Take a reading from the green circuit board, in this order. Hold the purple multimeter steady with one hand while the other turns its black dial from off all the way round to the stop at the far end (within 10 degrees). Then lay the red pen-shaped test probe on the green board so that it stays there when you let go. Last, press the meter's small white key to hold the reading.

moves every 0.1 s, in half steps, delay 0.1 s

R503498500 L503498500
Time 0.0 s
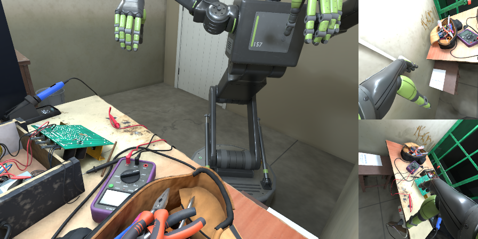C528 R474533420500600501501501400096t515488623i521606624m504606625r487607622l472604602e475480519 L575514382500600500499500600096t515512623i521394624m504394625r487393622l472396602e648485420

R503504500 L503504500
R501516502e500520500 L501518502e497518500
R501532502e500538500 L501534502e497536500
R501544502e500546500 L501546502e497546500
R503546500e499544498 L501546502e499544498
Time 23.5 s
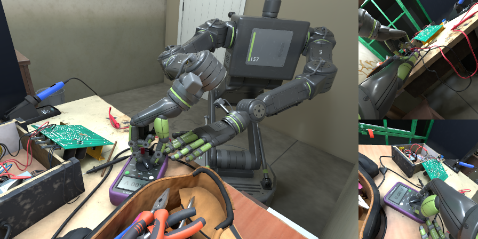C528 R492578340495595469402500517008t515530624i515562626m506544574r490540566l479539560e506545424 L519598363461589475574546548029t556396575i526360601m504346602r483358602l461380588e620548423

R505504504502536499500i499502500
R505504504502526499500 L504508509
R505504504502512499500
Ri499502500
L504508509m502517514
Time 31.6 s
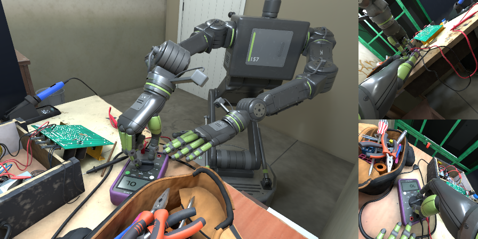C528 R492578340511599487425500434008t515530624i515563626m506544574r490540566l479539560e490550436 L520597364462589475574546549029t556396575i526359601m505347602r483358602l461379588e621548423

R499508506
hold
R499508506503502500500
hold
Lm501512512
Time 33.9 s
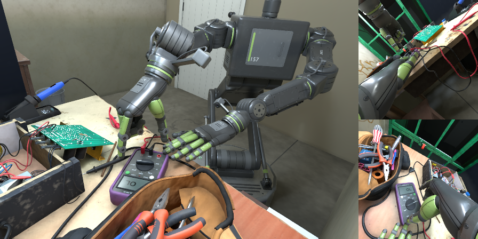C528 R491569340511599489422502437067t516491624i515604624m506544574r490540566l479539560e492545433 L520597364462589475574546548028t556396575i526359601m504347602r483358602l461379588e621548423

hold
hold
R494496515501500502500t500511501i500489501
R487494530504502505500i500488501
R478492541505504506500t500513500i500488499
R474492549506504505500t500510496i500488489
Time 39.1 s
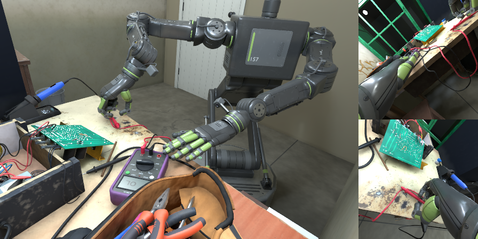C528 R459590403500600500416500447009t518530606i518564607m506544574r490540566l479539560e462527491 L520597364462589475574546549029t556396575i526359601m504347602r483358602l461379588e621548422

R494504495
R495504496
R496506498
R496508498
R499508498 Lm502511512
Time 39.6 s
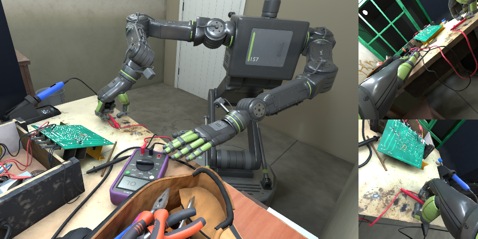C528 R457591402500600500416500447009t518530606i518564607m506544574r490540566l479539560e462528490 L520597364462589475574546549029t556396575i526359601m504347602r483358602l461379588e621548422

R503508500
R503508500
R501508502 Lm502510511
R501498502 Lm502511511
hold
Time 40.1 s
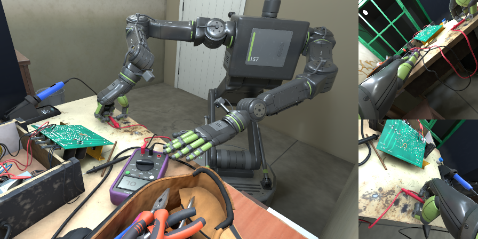C528 R457593402500600499415499447009t518530606i518564607m506544574r490540566l479539560e462529490 L520597364462589475574546549029t556396575i526359601m505346602r483358601l461379588e621548422

Ri499500501
Lm501510510
R503498500i499501501 Lm501511510
hold
Rt500505501i501495501 Lm501510509
R500498500t500505500i501495500 Lm501512510
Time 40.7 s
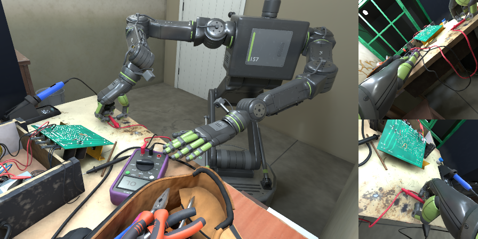C528 R457593402500600500415500447008t518531606i518564608m506544574r490540566l479539560e462529490 L520597364462589475574546549029t556396575i526359601m504347602r483358601l461379588e621548422

Rt500504500i501495500
Ri501494500 Lm501512512
Rt500501500i500495500 L505508506m502513512
Rt500501500i500495500
Rt500502500i500499500 Lm502512512
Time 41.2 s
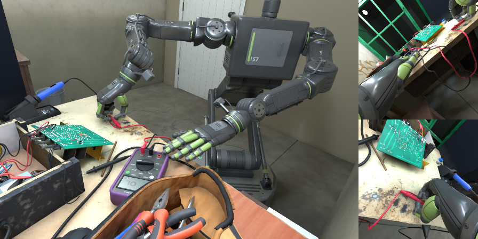C528 R457592402500600500415500447000t518535606i518556608m506544574r490540566l479539560e462529490 L520597364462589475574546549029t556396575i526359600m504347602r483358601l461379588e621548423

Rt500500499i500497499 Lm502511511
Rt500504498i501494497m500500498r500500498l500500498 L505506506m502511512
Rt501507496i502491495m500500497r500500497l501500497 Lm502513512
Rm500500497r500500497 L504508505m502512512
R500500500m500500497r500500497l501501497
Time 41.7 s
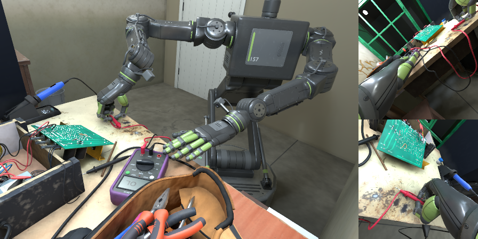C528 R457592402500600500415500447000t518535606i519555608m506544571r490540563l479539557e462529490 L520597364462589475574546548029t556396575i526359600m505347602r483358601l461379587e621548423

Rm500500497r500500497 L503508508l500500499
Rm500500497r500500497l500500498 Lm501512512
Rm500500497r500500497l500500498
Ll499497496
Rm500500497r500501497l500501498
R503496500 L505508506
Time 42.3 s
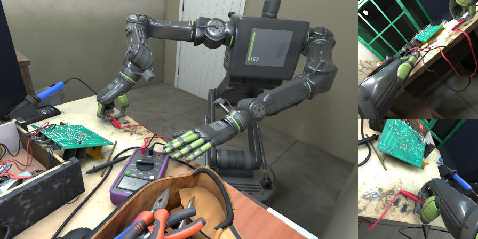C528 R457592402500600500415500447000t518535606i519555608m507544566r490540559l479540553e462529490 L520597364461589475574546548029t556396575i526359600m504347602r483358601l461380589e621548423

R502478499 Lr500501500
R500462497m500501498r500501499l500501499 Lm501512511r500497496
R500458493500504500500
R498460487498510501500
R496462475492524503500r499501499 Lm501511511
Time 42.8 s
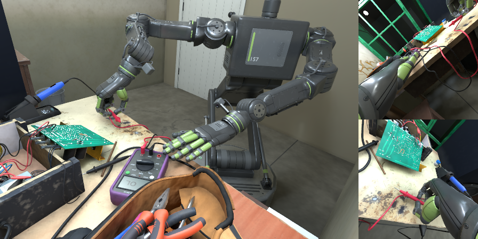C528 R456585401500600500414500449000t518535606i519555608m507545563r490541557l478542551e462529489 L520597364461589475574546548029t556396575i526359600m504347602r483358602l461379588e621548423

R495464466488538504500
R493466458487546502500
R491464452485548504500 Lm502511511
R492466449486548505500
R493468448486550505500
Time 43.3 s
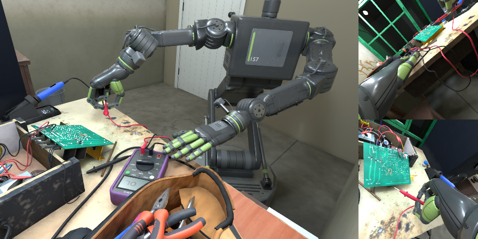C528 R454577391495599490402493480000t518535606i519555608m507545563r490542556l478542551e465541475 L520597364461589475574546548029t556396575i526359600m504347602r483358601l461379588e621548423

R492472446485550504500
R491478444485548504500
R490484440483548500500
R489490436480546497500
R489498436480544497500 Lm501512511
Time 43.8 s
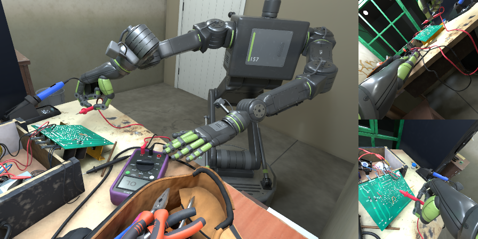C528 R451570373486597479405493532000t518535606i519555608m507545563r490542556l478542551e481548446 L520597363461589475574546548029t556396575i526359600m505347602r483358601l461379588e621548423

R488504441483540498500
R488510454487528500500 Lm500511511
R489514468490516500500
R489520478 L504506509
R490520483498502501500 Li500497497
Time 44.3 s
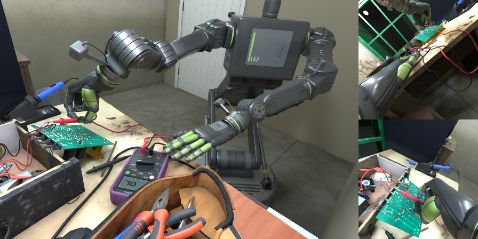C528 R447572359481594472417500556000t518535606i519555608m507545563r490542556l478542551e493543432 L520597363461589475574546548029t556396575i526359600m505347602r483358601l461379588e621548423

R496512491
hold
hold
hold
hold
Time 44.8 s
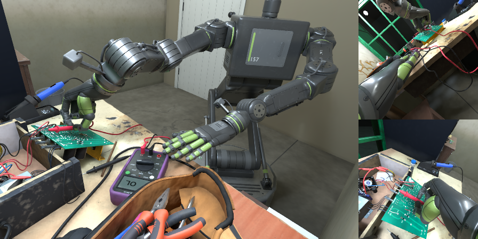C528 R446575357480594472418500557000t518536606i519555608m507545563r490542556l478542551e495542430 L520597364461589475574546548030t556396575i526356597m504347602r483358601l461379588e621548423

hold
Lm501511510
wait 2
R500498503
R496500501 Lm501512511
R492502499
R493502498 Lm501512512
R496502498 Lm501513512
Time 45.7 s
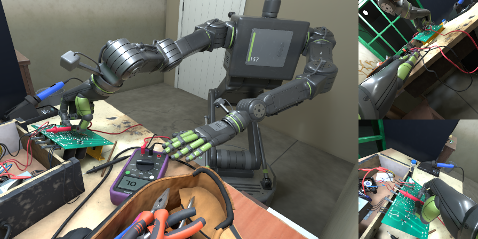C528 R444575357480594472418500557000t518536606i519555608m507545563r490542556l478542551e496541429 L519597364461589475574546548030t556396575i526356597m504347602r483358601l460379588e621548423

R499502498 Lm501512512
R498502501
R500502500
R500504500 Lm501511511
hold
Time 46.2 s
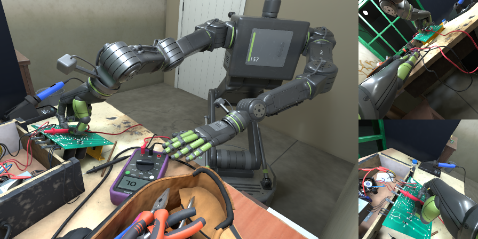C528 R444577356480594472418500557000t518536606i519555608m507545563r490542556l478542551e497541429 L520597364461589475574546548030t556396575i526356597m504347602r483358601l460379588e621548423

R501496502
R502496503
R502498503
hold
hold
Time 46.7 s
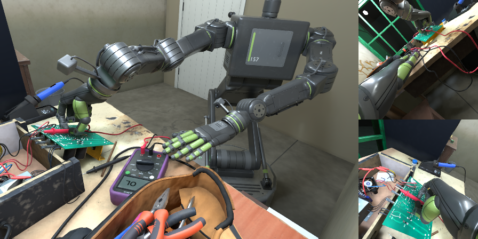C528 R444577356480594472418500557000t518536606i519555608m507545563r490542556l478542551e497541429 L520597364461589475574546548030t556396575i526356597m504347602r483358601l460379588e621548423

hold
hold
R501496502t501506497i501493496r500501500
R502494503t500502499i500497499
Rt500499500i500501500r500499500
Rt500497500i500503500r500499500
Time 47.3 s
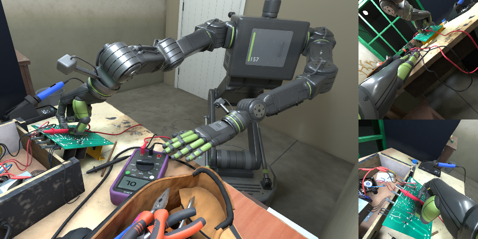C528 R444576357480594472418500557000t518536606i519555608m507545563r490543556l478542551e497541429 L520597364461589475574546548030t556396575i526356597m504347602r483358601l460379588e621548423

Rt500495500i500505499
R502492503t500494501i499508499m500499505r500499502l500499503
R508476507t500498501i499506500m500500506r500499506
R516460511500498500500i499503500m500500506r500499505l501497504
R528456501504490502500m500500506l501498503 Lm500511511
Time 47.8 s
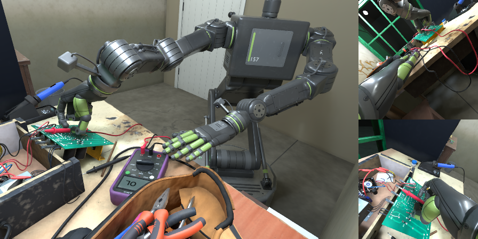C528 R445573357480594472417500556009t518530607i518564608m507544568r490541560l478541554e495541430 L520597364461589475574546548030t556396575i526356597m504347602r483358601l460379588e621548423

R545456486508478504500m500499505r500500502l501499503
R565454466512466506500r500500502
R578454454513458508500r500500502l500500502
R586458448516456508500r500500502l500500502 Lm501511511
R587464450516454508500r500500502
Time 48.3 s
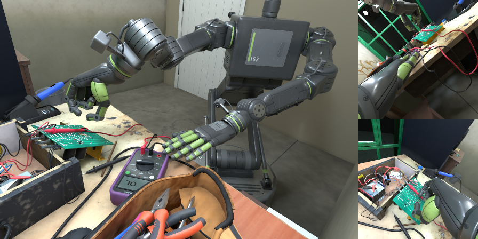C528 R460562350483596476405491531008t518531607i518564608m507543574r490540564l479539558e499539427 L520597364461589475574546548030t556396575i526356597m504347602r483358601l460379588e621548423

R590476450514454509500r500500502
R593492450514454509500
R596506451516454508500
R595516454516454508500e535500486
R581534462516452508500
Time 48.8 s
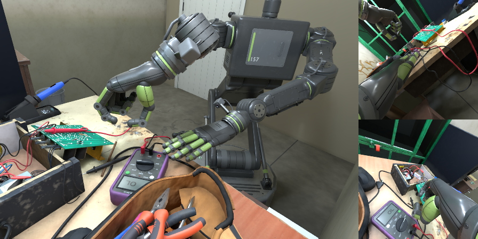C528 R483559338484597483402482491008t518531607i518564608m507543574r490540566l479539559e508538422 L520597364461589475574546548030t556396575i526356597m504347602r483358601l460379588e621548423

R561550472516452508500
R534556485512462506500
R514546495506474505500 Lm501511511
R501526502504488502500
hold
